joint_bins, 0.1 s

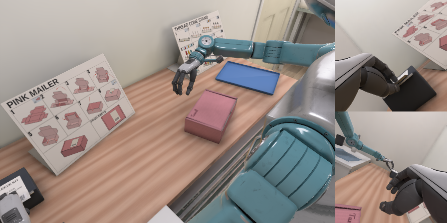R joints 70 33 -66 72 127 -64 -57, 506 -61 173, -23 45 -86, 17 89 42, 32, tips 15 23 125, 21 70 125, 4 70 125. L joints 20 41 17 57 115 -35 -86, 572 583 87, 71 -2 -70, -70 2 -71, 3, tips 15 -38 125, 21 -58 125, 4 -55 126. Torso joints 327. Base. Camera 51 509 698, 52 -55 -65, -72 -69 0

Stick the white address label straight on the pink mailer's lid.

128 128 128 128 128 128 128 83 128 128 128 128 128 128 128 128 128 129 129 128 129 128 128 129 0 128 129 128 128 129 128 128 128 128 128 128 128 128
